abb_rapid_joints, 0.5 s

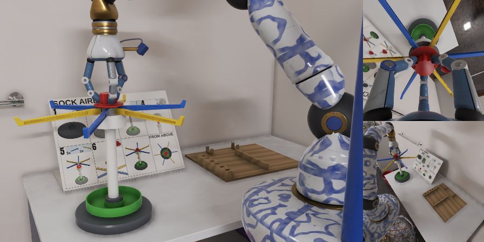R joints -21 30 16 66 -7 85 -67, 509 269 1077, -1 1 -100, -21 98 1, 32, tips 0 -22 146, 23 13 146, -20 13 146. Torso joints 491. Base. Camera -266 741 1217, 72 -66 -22, -68 -73 -1
MoveAbsJ [-20.8,30.5,16.1,66.1,-7.3,84.6,-66.8], vmax, fine, tool0;
g_MoveTo 32.4;
Set_thumb [0.0,-22.3,145.5];
Set_index [23.0,13.2,145.7];
Set_middle [-20.0,12.8,145.6];
Set_torso [491.2];
Set_base [0.0,0.0,0.0];

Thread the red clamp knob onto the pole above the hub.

MoveAbsJ [-27.6,28.2,4.5,69.0,-1.6,81.8,-6.2], vmax, fine, tool0;
g_MoveTo 17.9;
Set_thumb [1.0,-4.3,137.4];
Set_index [-4.9,0.2,129.7];
Set_middle [4.1,-0.1,131.6];
Set_base [0.2,0.2,0.0];
